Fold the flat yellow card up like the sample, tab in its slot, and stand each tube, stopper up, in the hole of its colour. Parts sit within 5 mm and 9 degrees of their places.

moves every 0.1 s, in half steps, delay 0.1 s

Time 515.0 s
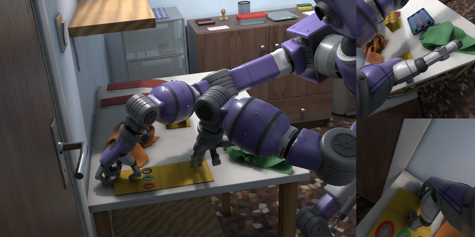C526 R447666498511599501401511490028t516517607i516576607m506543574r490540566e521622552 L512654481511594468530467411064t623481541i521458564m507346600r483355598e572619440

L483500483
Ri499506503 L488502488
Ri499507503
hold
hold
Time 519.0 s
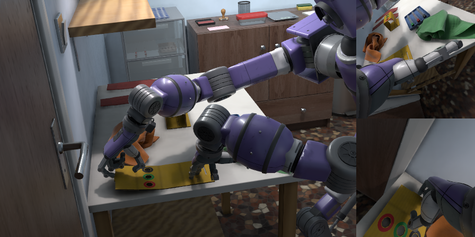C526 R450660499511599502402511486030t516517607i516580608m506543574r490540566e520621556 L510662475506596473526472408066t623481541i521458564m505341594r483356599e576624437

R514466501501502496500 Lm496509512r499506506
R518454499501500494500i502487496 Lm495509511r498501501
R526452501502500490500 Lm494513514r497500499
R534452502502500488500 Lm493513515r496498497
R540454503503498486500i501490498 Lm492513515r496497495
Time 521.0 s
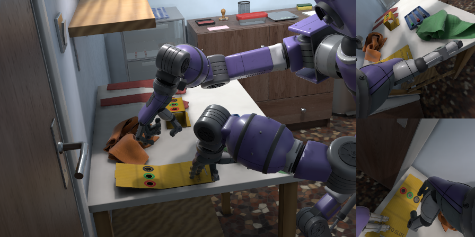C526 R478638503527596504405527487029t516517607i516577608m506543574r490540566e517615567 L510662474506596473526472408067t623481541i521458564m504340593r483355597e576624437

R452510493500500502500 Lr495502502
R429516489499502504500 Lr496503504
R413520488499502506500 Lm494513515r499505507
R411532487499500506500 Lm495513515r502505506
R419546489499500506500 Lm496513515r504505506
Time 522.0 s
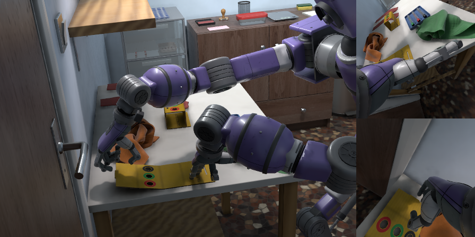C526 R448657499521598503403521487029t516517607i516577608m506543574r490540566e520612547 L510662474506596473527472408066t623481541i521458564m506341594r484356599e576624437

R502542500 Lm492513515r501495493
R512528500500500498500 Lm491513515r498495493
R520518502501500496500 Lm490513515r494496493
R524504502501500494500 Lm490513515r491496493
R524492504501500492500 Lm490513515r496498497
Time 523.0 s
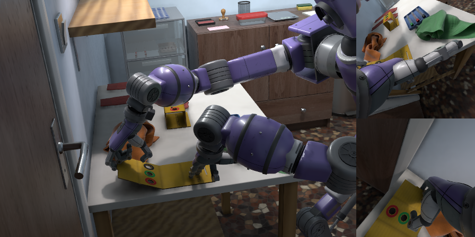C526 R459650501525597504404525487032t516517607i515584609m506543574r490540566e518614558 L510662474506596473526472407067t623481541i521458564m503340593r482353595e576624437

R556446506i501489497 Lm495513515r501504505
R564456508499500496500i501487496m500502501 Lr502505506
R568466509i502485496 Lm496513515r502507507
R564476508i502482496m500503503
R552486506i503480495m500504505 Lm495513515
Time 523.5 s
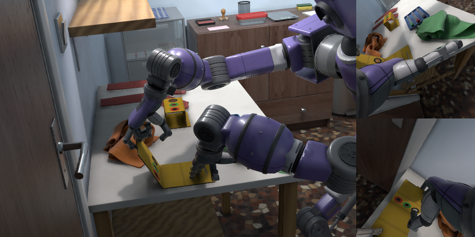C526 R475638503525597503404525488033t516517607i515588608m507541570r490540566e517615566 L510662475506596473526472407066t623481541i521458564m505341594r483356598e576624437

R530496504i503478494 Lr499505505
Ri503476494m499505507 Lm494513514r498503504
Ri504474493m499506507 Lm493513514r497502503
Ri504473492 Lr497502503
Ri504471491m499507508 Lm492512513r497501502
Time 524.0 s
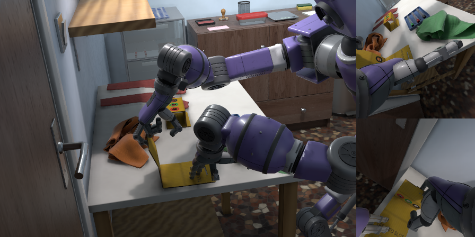C526 R478637503525597503404525488032t516517607i515588608m507540570r490540566e517616567 L510662475506596473526473407066t623481541i521458564m505341595r482356598e576624437

Ri504470490 Lm492510512r497501501
Ri505469490m499508509 Lm492509511r497500500
Lm493509511r497495493
R500502498501498496500m499509509 Lm493510512
R500502498i504473489m499509509 Lm494511513r498496493
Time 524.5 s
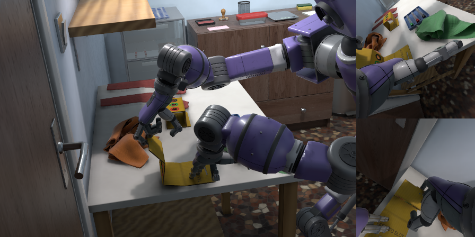C526 R478638503525597504404526488030t516517607i516583609m506541571r490540566e517616567 L510662474506596473526472407067t623481541i521458564m504340593r481353595e576625437

Rm499509509 Lm494512515r501496493
Ri503474489m500509509 Lm494513515r502498497
Lr502499499
Lm494513515r501501501
Rm499508508 Lr501501501
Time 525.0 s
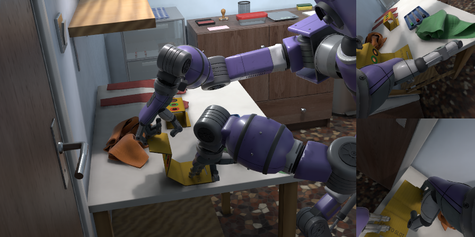C526 R479638503526596504404526488028t516517607i516576608m507544574r490540566e517616567 L510662474506596473526472407067t623481541i521458564m504340592r482351593e576625437

Lm495513515r501503503
Ri503481489 Lr501503504
Ri503482490 Lr500504505
Lr500505507
R500498500498500500500 Lm495512514r500507508
R500496500497500504500i503483490 Lm495511513r500507508
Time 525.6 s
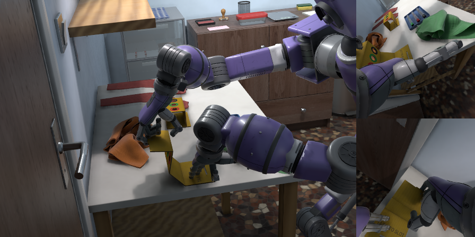C526 R479637503526596505404527489028t516517607i516576608m507544575r490540566e517615567 L510662474506596473526472408066t623481541i521458564m504341593r482354597e576624437

R500494500497500506500m498506507e499496514 Lm495510512r500502502
R500494500497500506500i503484490 Lm495509511r500501500
Lm494508510r499499497
Ri502484490 Lm495507509r500500499
Ri502485490 Lm495506509r500502502
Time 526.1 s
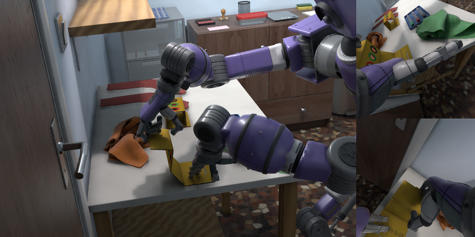C526 R479636503522597504403522489029t516517607i516576608m505545576r490540566e517614568 L510662474507596473526472408067t623481541i521458564m503339591r481353594e576625437

R500500500 Lm497506510r502504506
R500500500496500499500i502486491 Lm498508511r502505507
Rm500505504 Lm500512516r503504507
Lm501511516r503507509
Ri502487491 Lm502512515r503508510
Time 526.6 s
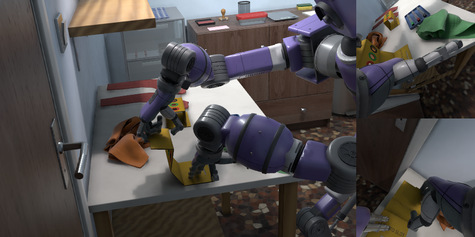C526 R479636503522598504403522489029t516517607i516576609m505545576r490540566e517615568 L510662474506596473527472408067t623481541i521458564m504340593r483354597e575624437

Rm501504504 L503520494m501511514r502509509
Rm501504503 Lm499513515r500502502
Ri502488491 Lm497513515r497497496
R502500502498500502500m500503503 Lm495513515r495497495
R508498501496500509500m500503503 Lm494513515r494496493
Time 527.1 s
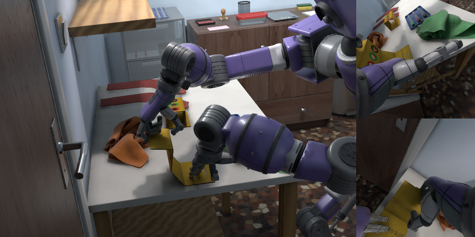C526 R479636503521598504403521489030t516517607i516577608m506545576r490540566e517615568 L510662474506596473527472408067t623481541i521458564m506340594r482354596e576625437

R516496503495500515500i502488491 Lm493513515r495497494
R522494504494500521500m501503502 Lm492513515r500501501
R526492503493500525500i502489491m501502502 Lr503503505
R528494503493500527500 Lm493513515r504504506
R528496503493500525500m500502501
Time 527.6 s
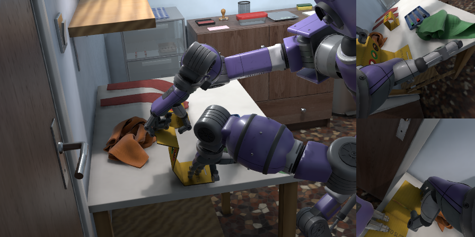C526 R485634504499600501401499488030t516517607i516578609m506545576r490540566e518618574 L510662474506596473526472408067t623481541i521458564m503340593r481354595e576625437

R526496503495500526500m500502501 Lm496513515r503503504
R526498503495498526500 Lm498513515r504503505
R528500503493498525500m501501501 Lm500513515r504505506
R526500503494500523500m501501500 Lm501513515r505506507
R522502502496500520500 Lm502513515r504506506
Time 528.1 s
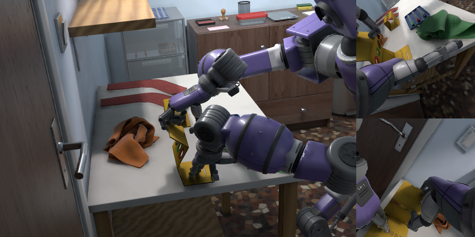C526 R491633505474597498404474489029t516517607i516577608m507544575r490540566e519621579 L510662474506596473527472408066t623481541i521458564m505341594r484355598e576625437

R516502501495498513500i501490492m500501501 Lr502505505
Rm500501501 Lr499503503
R500500500498500500500 Lm498512514r497503503
Lm496512514r495503502
Lm495512514r494503502
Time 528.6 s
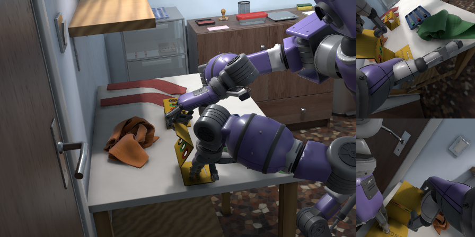C526 R493633505468595497406467489029t516517607i516577608m507544574r490540566e519622579 L510662475506596473527472408066t623481541i521458564m505341594r483355597e576625437

R492500500t499494507i500494501 Lm494512514r493503502
R478500498t499490513i498499514m499501501e498490510
R464500495498498500500t499486516i498503518e500494510 Lm496512514r497502503
R454502495498498502500t499488511i498509515m499500501e500498508 Lm498512514r502504505
R446508494t501492505i501508506e501498506 Lm499512514r505504506
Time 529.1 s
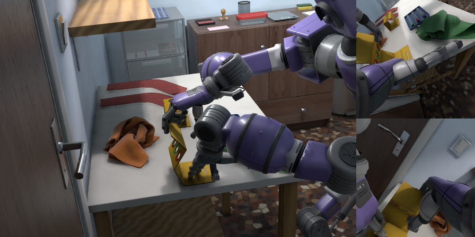C526 R487633504467594496406467489047t515502623i513584626m506545575r490540566e519620580 L510662475506596473526472408066t623481541i521458564m503341593r479356598e576625437

R444512494t502495502i502505502 Lm500512514r508504506
R449514492i502503500 Lm501512514r510504505
R459514492t499498500i501503500m500499499 Lr510504504
R471510494i501503499 Lr508497496
R486506497i500503499 Lm496511513r506495493
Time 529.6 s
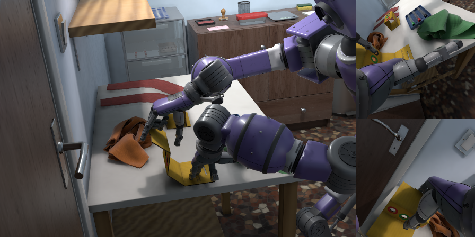C526 R475635503467594496406467488055t515498625i515593627m506543574r490540566e519621580 L509662474506596473528472408066t623481541i521458564m507341594r485356599e576624437

Ri500502499 Lm493511513r503495493
Ri500502499 Lm491511513r497495493
Ri500502499 Lm491511513r491496494
Lm491511513r487496494
Lm493511513r493499498
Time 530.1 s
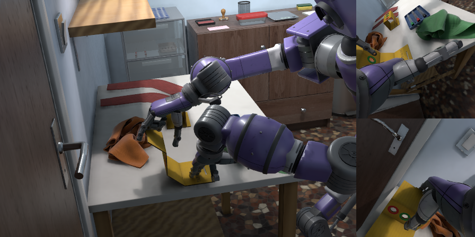C526 R475636502467594496406467488057t515497624i515596626m506543574r490540566e519621580 L510662474507596473526472408067t623481541i521458564m503340592r480350591e576625437

Lm495511514r500502503
Lm497511514r505505507
Lm498512515r505504506
Lm500512515
R496502499 Lm501512515r504504504
Lm501513515r504503504
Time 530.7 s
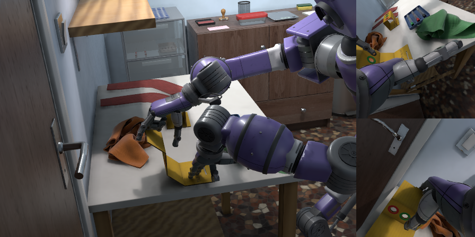C526 R475636502467594496406467488057t515497624i515596625m506543574r490540566e519621580 L510662474507596473526472408067t623481541i521458564m504339592r481352594e576624437

Lr504503503
Lm499513515r503506506
Lm498511513r502505505
Lm497509512r500507507
R494492499501500496500 Lm496507510r499506507
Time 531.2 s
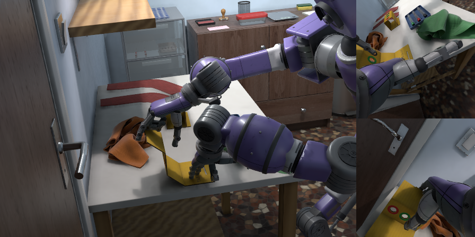C526 R474636503467594496406467488057t515497624i515596625m506543574r490540566e519621580 L510662474507596473527472408066t623481541i521458564m506341593r484355596e575624437

R490478498502500488500 Lm495506508r497507508
R485460495504500480500 Lm494507509r497507508
R481446494503500474500 Lm494508511r497508509
R477438494503500472500 Lm495507510
R471438494503500474500e491442460 Lm497508511r499509509
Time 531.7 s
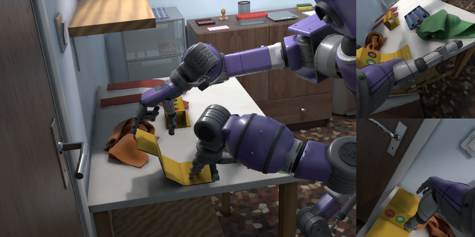C526 R472626502482598498402482488057t515497624i515596625m506543574r490540566e518615575 L510662474506596472526472408067t623481541i521458564m503340593r481355597e576624437

R454460487502500476500 Lm498513515r500507507
R435482480502500478500 Lm500513515r501503503
R426500474504500480500 Lm501513515r502502502
R424506473503500482500 Lm502513515r503501500
R431510477503500486500 Lr502501500
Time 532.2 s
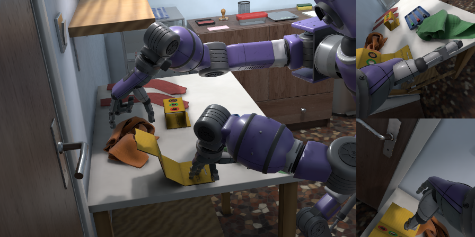C526 R456619497507600501401507488057t515497624i515596625m506543574r490540566e518600555 L510662474506596473527472408066t623481541i521458564m505341594r483355597e576625437

R446510482500500490500 Lm501513515
R466508487501500494500 Lm500513515r500501502
R483504495 Lm498513515r499501503
Lm497513515r498504506
Lm496513515r497504505
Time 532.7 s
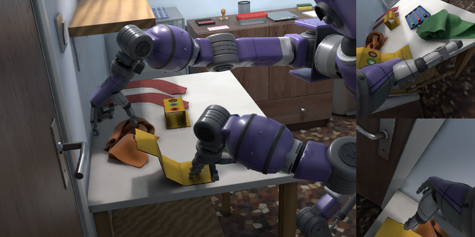C526 R449620494512599502402512487057t515497624i515596625m506543574r490540566e522592542 L510662474506596473527472408067t623481541i521458564m505340593r483354597e576625437

Lm496513515r496504504
Lm496513515r496498497
Lr496495493
R496504497 Lr498495493
Lm498513515r499495493
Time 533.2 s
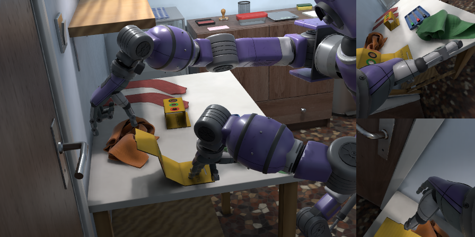C526 R449620494512599502402512488057t515497624i515596625m506543574r490540566e522592542 L510662474506596473527472408067t623481541i521458564m503340593r479352594e576625437

Lm499513515r502496495
Lr502499499
Lm500513515r502502503
Rt501491499i506496501m500496502r500497503
Rt501483496i506482502m500500507r499501508 Lm500512515r501502503
Ri506483502m499503510r499502509 Lm499512514r501502502
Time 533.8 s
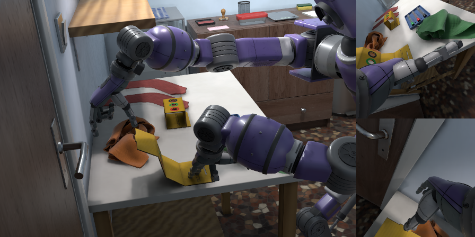C526 R449620494512599502402512487060t515492624i518594626m506541575r490539568e522592542 L510662474507596473527472408067t623481541i521458564m505340592r482352594e576625437

Ri503482500m499504510r499503510 Lm499511514r501500500
Ri502482498m499505510r499504509 Lm498511514r501499499
Ri501482497m500506510r499505509 Lm497510513r501502501
Ri499483496m500507510r499505509 Lr500501501
Ri498484495m500508509r500506509 Lm496511514r499499498
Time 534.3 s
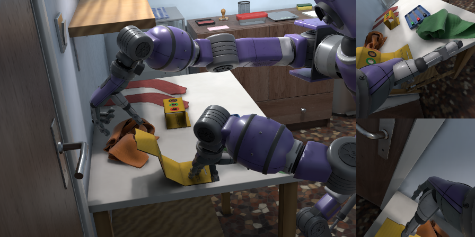C526 R449620494512599502402512487060t516481620i523562625m505549593r488545585e522592542 L510662474507596473527472408067t623481541i521458564m505339591r482353595e576625437

Ri498484494m500509509r500507509 Lm496512515r499495493
Ri498485493m500510508r500508509 Lm496512515
Ri498485492m500510508r500509508 Lm496513515r499496493
Ri499489493m500511507r500510508 Lr500501501
Ri499493494m500512507r500510507 Lm497513515r500504505
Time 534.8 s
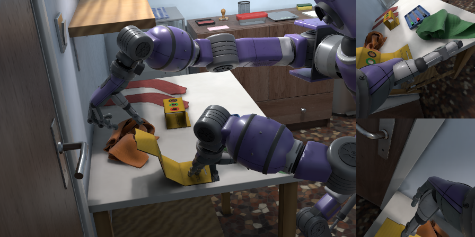C526 R449620494512599502402512488056t516480620i520538614m505564606r488557598e522592542 L510662474507596472527472408067t623481541i521458564m504340592r481350591e576625437

R496502499500500502500i500497495m499511506r500511506 Lm498511514
R494502499499500508500i500498496m499509505r500509506 Lm498509512r500499499
R492502500497500514500i500498496m500506504r500507505 Lm499508511r500495493
R488502500498500524500i500497495m500505504r500505504 L501516496m499508511
R486502497496500530500i499498495m500504504r500504504 L500514498r500496493
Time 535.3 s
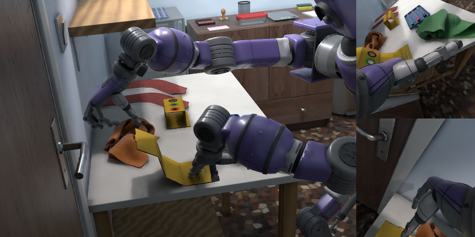C526 R447620494501600501401501487060t516480620i520533607m504577615r488570608e519597548 L510662474507596472527471408067t623481541i521458564m504339590r482349589e576625437

R486504497496500532500i499498495m500504504r500504504 L500512500r500502503
R486504499496500532500i500499495m500504504r500504504 L500512500m499510513r500504506
R486504499496500532500i500499495m500504503r500504504e493524539 L500512500m498510514
R488508498494500529500i500499495m500504503r500504503 Lm498511514r500502503
R490518498496500524500i500499495m500504503r500504503 Lm497512515
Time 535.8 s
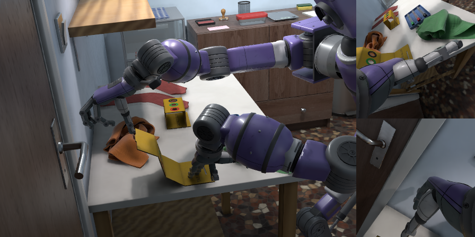C526 R443621493471596497405471488062t516480620i519531598m504584620r488577614e517606559 L510662474507596472527471408067t623481541i521458564m505340593r482352594e575624437

R492530499497500516500i500499495m500504503r500504503 L500514500m497513515
R496540499499500508500i500499495m500504503r500504503 Lm496513515r500501501
R500542500i500500495m500505503r500504503 Lm496513515
R510532502501500494500i500500495r499505502 Lm496513515r500501501
R522520502503500486500i500500495r499505502 Lr500501501
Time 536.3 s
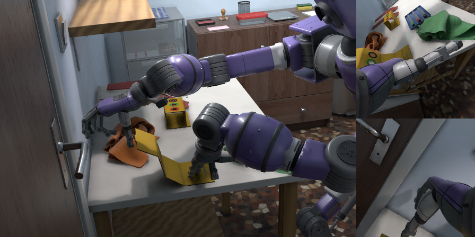C526 R443629493465594496407465489065t516480620i519530590m504591625r488583618e517612563 L510661475507596472527471408066t623481541i521458564m504341595r482354596e575624438

R532508504504500476500i500500495r500505502
R538502505504500468500i500500495r500505502 Lr500501501
R542498504505500464500i500501495r500505502 Lm497513515
R546502505505500462500i500501496r500504501
R550506505505500462500i500501496
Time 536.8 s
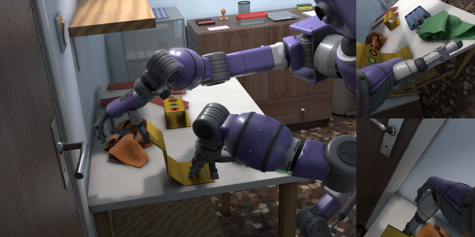C526 R455630495492600499401492488066t516481620i519531582m504592626r488592621e517610561 L510661475507596472527471408066t623481541i521458564m504342596r482355597e575624438

R553512508505500462500i500501496e500488492 Lm498513515
R558518507505500462500i500502496e500492498
R560522507505500464500i501502496
R562528507505500464500i501502496
R564534508505500464500t499501500i500502496
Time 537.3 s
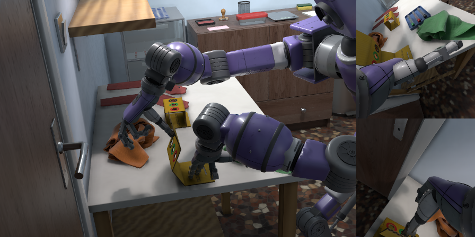C526 R472635497525597503404526488067t516481620i520533576m504592626r488592621e517609560 L510661475507596472527471408066t623481541i521458564m504342596r482355597e575624438

R564538508504500468500t500502500i500502496e500520508
R562540507503500474500t500504501e500512520 Le493490505
R560540507504500480500t501506502e500506533
R555534508502500488500t502509503e498500534
R546526507500500498500e499498536
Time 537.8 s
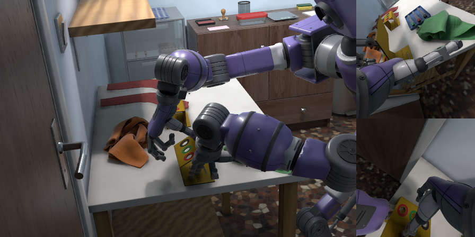C526 R490644499545589506412545489061t516488622i520535572m504592626r488592621e517612566 L510661475507596472527471408066t623481541i521458564m504342596r482355597e575623437

R538518505499500508500t503505501e500502533
R528510501497500516500t503505501
R522506502498500522500t504505501 L501516496m498513515r501501501
R514506501498500524500t504505502
R510510500498500524500t504505502 Lr501502502
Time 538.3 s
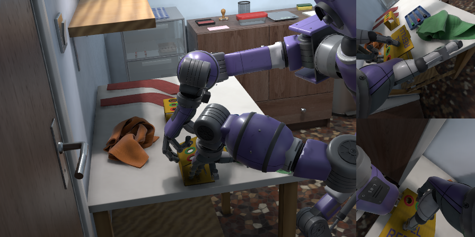C526 R497647500532595504406532488052t518497625i520535572m504593626r488592621e517613573 L510662475507596472527472408066t623481541i521458564m504341595r482355597e575623437

R506510501498500522500t504505501 Lm499513515
R504508501497500516500t503500500m499498499
R500508498499500508500t501495498m499496499r500499501
R498506498t500494498m499495499 Lm499513515
Rt500495498m500493499r499498501
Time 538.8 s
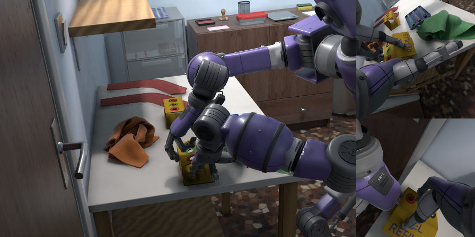C526 R498648500521598503403521488057t521492624i520535572m503593625r488593622e517615575 L510662475507596473527472408066t623481541i521458564m504341594r483355597e575623437

Rt501500500m501493500 Lr500501502
Lr499502503
hold
Rt500506502m501500501r501501499 Lr499503503
Rt504523501m502501501
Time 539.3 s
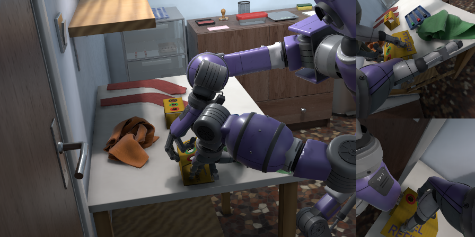C526 R498648500521598503403521488058t521491623i520535572m504592625r487592622e517615575 L510662475507596472527472408066t623481541i521458564m504341594r482355598e575623437

Rt506524501m502501502r502501498 Lr499502502
Rt508521500m502499501
Rm501494501r501497500 Lm499513515r499502501
Rm499489499r500493501 Lr499501500
Lr500500499
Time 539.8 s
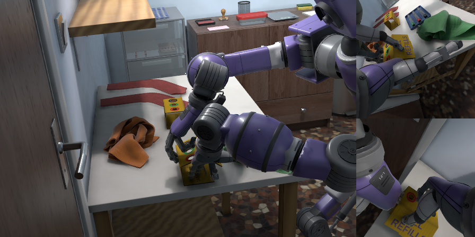C526 R498648500521598503403521488047t526504624i520535572m505596626r488595620e517615575 L510662475507596472527472408066t623481541i521458564m504341595r482356598e575623437

Lr500499499
R498502498r499497501
Rr499496502 Lr501501502
Rr499495502 Lr501503504
Rr499492502 Lr502504506
Rr500491501 Lr501504505
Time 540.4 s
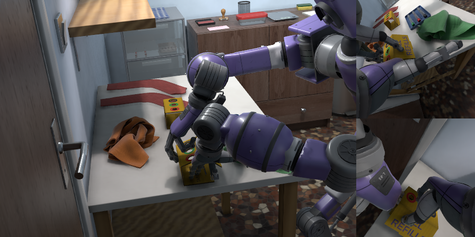C526 R498648500521598503403521487046t526504624i520535572m504595626r487594622e517615575 L510662475507596472527472408066t623481541i521458564m504341595r483356598e575623437

R498504500500502502500t503510500r500489500 Lr501503504
R498506500499502506500 Lm499513515r500502502
R500508500500502512500 Lr500499498
R502510498498502520500 Lr499495493
R502512500497502526500 Lm498513515r499495493
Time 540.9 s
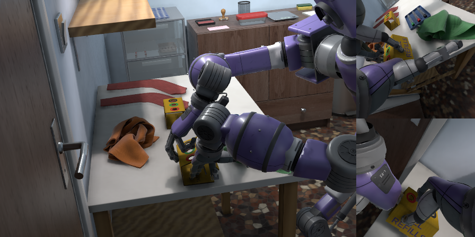C526 R498649500512599502402512487043t527506624i520535572m504592626r487591622e518615577 L510662475506596472527472408066t623481541i521458564m505341594r483355598e575623437

R502514500497502528500 Lm498513515r499495493
R502514500497504528500 Lm498513515r499495493
R502514500498504524500r502504499
R502512500498502522500t500506500r502507498 L500514498489498494500
R502512500498500522500t501505500r503508498 L501516496m499513515r500501501
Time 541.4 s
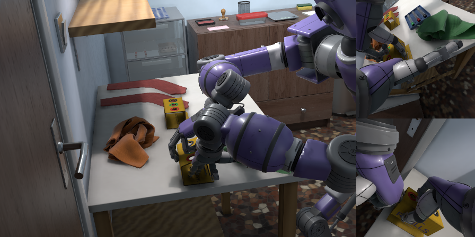C526 R498651500490599499401489488039t529509624i520535572m504591625r488593621e518618578 L510662475507596472527472408066t623481541i521458564m504341594r481350591e575623437

R500512500498502520500t504504500m500494500r501504499e500502500 L501518496491500494500m499513515r501503504
R498512500499502518500t506503499r499498501e500502498 L501518496493500495500
R498512500499500518500t507503499r498496501 L501520494495498495500r500499499
R500510500499500514500 Lm500513515r500495493
R500510500500502510500t505504499r499498500 L501518496491498494500m500513515
